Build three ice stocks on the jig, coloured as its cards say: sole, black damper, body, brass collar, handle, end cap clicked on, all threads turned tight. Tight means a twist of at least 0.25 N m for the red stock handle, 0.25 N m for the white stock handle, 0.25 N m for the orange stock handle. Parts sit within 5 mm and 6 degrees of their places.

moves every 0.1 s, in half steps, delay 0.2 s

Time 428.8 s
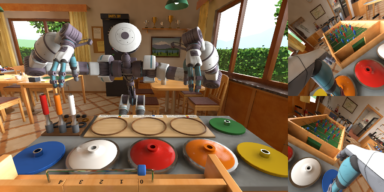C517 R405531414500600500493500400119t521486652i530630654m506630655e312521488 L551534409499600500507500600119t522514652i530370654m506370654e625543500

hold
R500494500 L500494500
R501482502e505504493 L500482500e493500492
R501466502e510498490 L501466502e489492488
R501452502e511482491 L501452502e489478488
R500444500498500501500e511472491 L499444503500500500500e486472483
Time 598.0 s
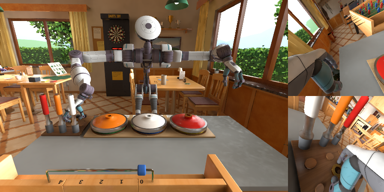C517 R367621484500600500418500442032t524522635i524594637m509554593e338510587 L649550484500600500466500594050t522477653i530407654m506407654e679503617

R500508500t500503499i500496499
R500506500t500498501i500498499
Rt500500501i500496499m500500498
Rt500504500i501494499m500499496
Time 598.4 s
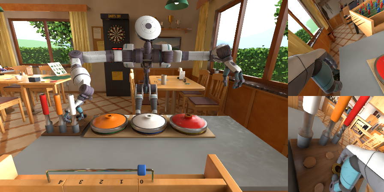C517 R366623485500600500418499442025t524527634i525590635m509554593e338510586 L649550484500600500466500594050t522477653i530407654m506407654e679503617

Rt500505500i501494499
Rt501507497i501492498m500500496
Rm500500496
Rt501507498m500500496
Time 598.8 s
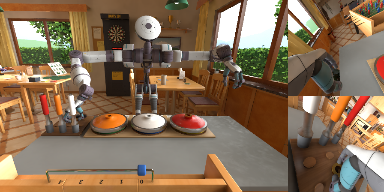C517 R366623485500600500418500442025t524526634i525588635m509553589e338510586 L649550484500600500466500594050t522477653i530407654m506407654e679503617

R500502500i501493499m500500496
R500496500
R500488500m500500496
R500474500
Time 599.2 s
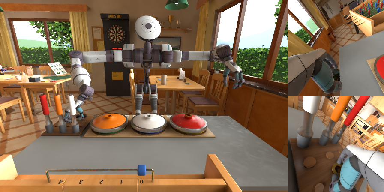C517 R366623485500600500418499442024t524527633i525588635m509554583e338510586 L649550484500600500466500594050t522477653i530407654m506407654e679503617

R502456499
R504434500m500502498e491482526
R511416499e493480525
R528402496e495482519
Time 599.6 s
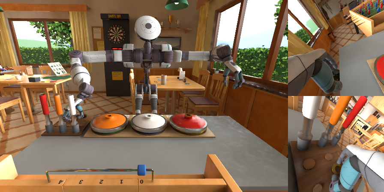C517 R366617485500600500418500442024t525527633i525588635m509554580e337508590 L649550483500600500466500594050t522477653i530407654m506407654e679503617

R544398496e498482505
R569410493502500499500
R589428491
R607452490502498499500
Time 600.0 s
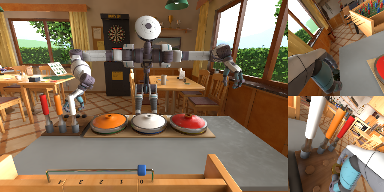C517 R373597484500600499418499442025t525527633i525588635m509556579e337505592 L649550484500600500466500594050t522477653i530407654m506407654e679503617

R614470490500496500500
R619488490499492498500e531484416
R619498490496490498500
R619502490496490498500
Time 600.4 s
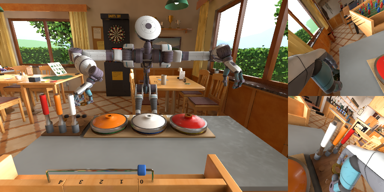C517 R394588482500600499419500441025t525527633i525588635m509556579e341502578 L649550484500600500466500594050t522477653i530407654m506407654e679503617

R621504491496490498500
R619504490496490498500e546496412
R619502490496490498500e553494410
R619502490498490497500e558498412
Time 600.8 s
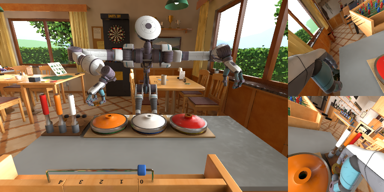C517 R419589480502600496424499435025t525527633i525588635m509556579e349501560 L649550484500600500466500594050t522477653i530407654m506407654e679503617

R619504490498490497500e564500411
R619504490497490495500e569504415
R617506491495490496500e569504419
R618498488495490496500
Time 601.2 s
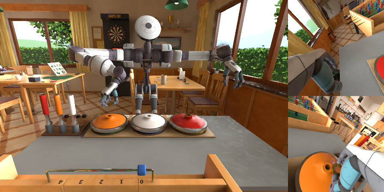C517 R443590478504600494428499430025t525527633i525588635m509556579e362501542 L649550484500600500466500594050t522477653i530407654m506407654e679503617

R618506493498490497500
R619504490498490497500
R617508491495490496500
R607514490495490496500e582514442
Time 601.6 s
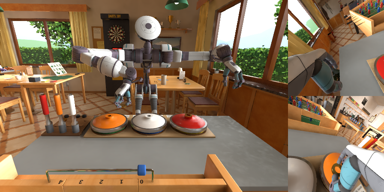C517 R467590476506599492433498426025t525527633i525588635m509556579e379503526 L649550484500600500466500594050t522477653i530407654m506407654e679503617

R593518493495490496500
R569520496495490496500
R547522498497490495500
R524520498498492497500
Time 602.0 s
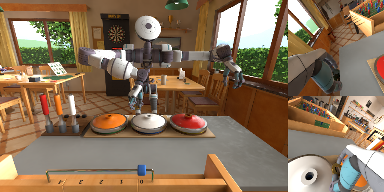C517 R488593474509599490438498421025t525527633i525588635m509556579e393506516 L649550484500600500466500594050t522477653i530407654m506407654e679503617

R511514499498494497500
hold
hold
R500500500
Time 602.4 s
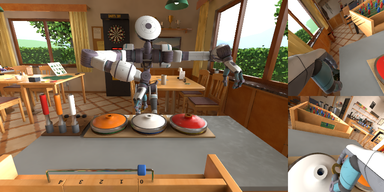C517 R493597473512599489443498418025t525527633i525588635m509556579e395509515 L649550484500600500466500594050t522477653i530407654m506407654e679503617

hold
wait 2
R510500497
R523502492
R542506485
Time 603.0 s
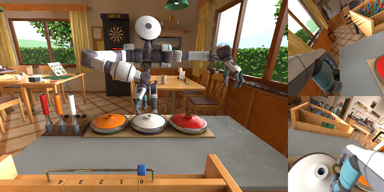C517 R494597473512599489443498418025t525527633i525588635m509556579e395509515 L649550484500600500466500594050t522477653i530407654m506407654e679503617

R554512481499500503500
R554518481
R545522486
R526524492
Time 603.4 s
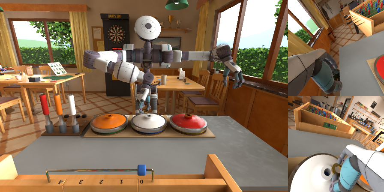C517 R502599470511599489443497418025t525527633i525588635m509556579e405511510 L649550484500600500466500594050t522477653i530407654m506407654e679503617

R508524498t500505499i501494498
R500518500t500502500i500498500
R500510500t500499500i500501500
hold
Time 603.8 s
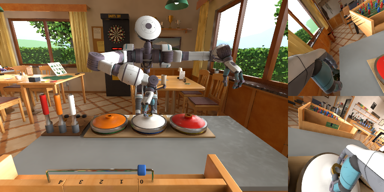C517 R507604469511599489443497418025t525527634i525588635m509556579e409514509 L649550484500600500466500594050t522477653i530407654m506407654e679503617

R500502500t500498500i500500499
Ri500500499
R500500500t500496503i500502500
Rt499494505i499505503m500499504
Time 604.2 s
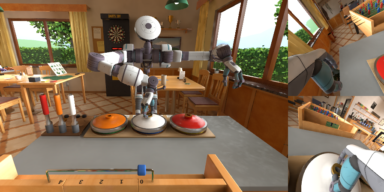C517 R507604469511599489443497418027t524526633i525590635m509556579e409514509 L649550484500600500466500594050t522477653i530407654m506407654e679503617

Rt499493506m500500507
Rt498493505i499502502m500500507
Rm500500507
R498506501t498492503m500499506
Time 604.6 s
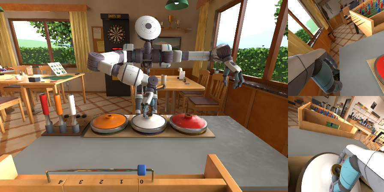C517 R507603468511599489443497418030t524525636i524595638m509555584e409514509 L649549484500600500466500594050t522477653i530407654m506407654e679503617

R499496503m500499505
R499482503500502500500t498491503
R501456502501504502500t500499500m500500502e501470497
R498434501501504502500t501504498e499454498
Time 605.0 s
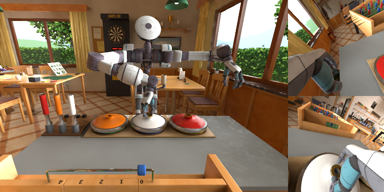C517 R507602469511599489443498418036t522518639i524595638m509554592e408513509 L649550484500600500466500594050t522477653i530407654m506407654e679503617

R498414505501504502500t502505497
R495406512501506502500
R490402527502506503500
R479414544504504502500
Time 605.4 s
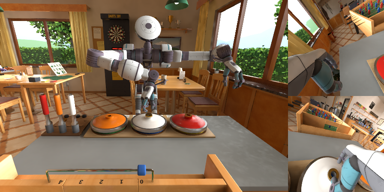C517 R506588469511599489440498420033t524521637i524595638m509554593e407503509 L649550484500600500466500594050t522477653i530407654m506407654e679503617

R454450556504504502500
R425492559504506502500
R402518546504506502500
R392524529504506502500
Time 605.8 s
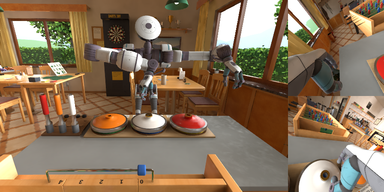C517 R500574479509599490437498422033t524522636i524595638m509554593e399498513 L649550484500600500466500594050t522477653i530407654m506407654e679503617

R387526516e402500562
R389524510502504503500
R387522507502506503500
R388520501501506502500
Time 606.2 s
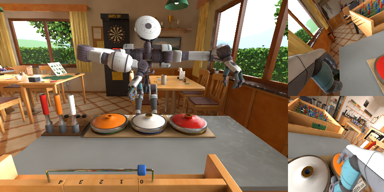C517 R478579484507599491435498424033t524522636i524595638m509554593e380499525 L649550483500600500466500594050t522477653i530407654m506407654e679503617

R386522502503506501500
R386522502503506501500e422504586
R386522502502506503500e428504587
R388522501501506502500e435504588
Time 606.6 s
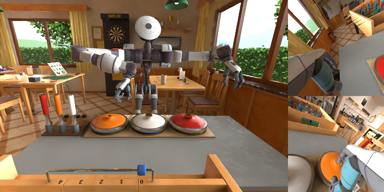C517 R455583485506600493432499427033t524522636i524595638m509554593e362500542 L649550484500600500466500594050t522477653i530407654m506407654e679503617

R388522501501506502500
R388524501503506501500
R389516499501504502500
R386524502502504503500e455508590
